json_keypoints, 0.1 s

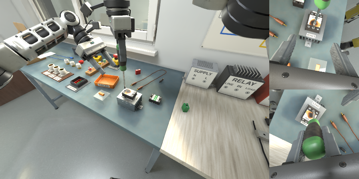R 464 93 250, 0 0 -100, 92 39 0, 29. L 489 167 184, -23 -63 -74, -94 34 0, 64. Base. Head 6 42. Camera 123 9 397, 74 8 -67, 11 -99 0
{"right": {"points": [463.6, 93.3, 370.2, 441.3, 83.9, 250.2, 486.4, 102.9, 250.3]}, "left": {"points": [516.1, 242.7, 272.7, 449.3, 181.1, 183.7, 528.2, 152.6, 183.8]}, "base": [0.0, 0.0, 0.000], "head": [0.108, 0.734]}

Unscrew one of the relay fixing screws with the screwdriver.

{"right": {"points": [463.7, 93.4, 368.2, 445.2, 87.9, 248.2, 482.6, 98.9, 248.3]}, "left": {"points": [516.0, 242.7, 272.6, 449.2, 181.1, 183.6, 528.2, 152.6, 183.7]}}
